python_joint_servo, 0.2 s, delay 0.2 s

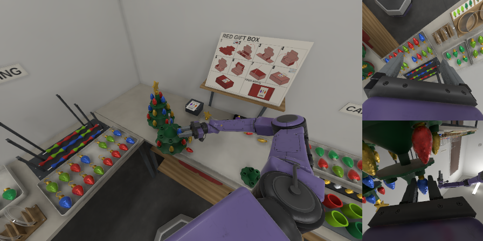R joints 81 71 62 92 39 -70 -114, 498 -231 172, 26 97 -1, -97 26 -1, 28. L joints 168 44 16 89 -10 -110 34, 475 401 424, 0 0 -100, 21 98 0, 94. Torso joints 752. Base. Head -28 46. Camera 121 -38 709, 61 -33 -72, -47 -88 0
right.servo_j([1.416, 1.234, 1.078, 1.601, 0.685, -1.224, -1.992])
right.gripper.move(0.028)
left.servo_j([2.929, 0.770, 0.283, 1.545, -0.167, -1.921, 0.596])
left.gripper.move(0.094)
torso.move(0.752)
base.move(0.000, 0.000, 0.000)
head.move(-0.487, 0.803)

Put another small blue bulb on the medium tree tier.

right.servo_j([1.458, 1.256, 1.072, 1.624, 0.644, -1.209, -1.936])
right.gripper.move(0.023)
left.servo_j([2.927, 0.770, 0.284, 1.544, -0.167, -1.921, 0.595])
head.move(-0.487, 0.800)
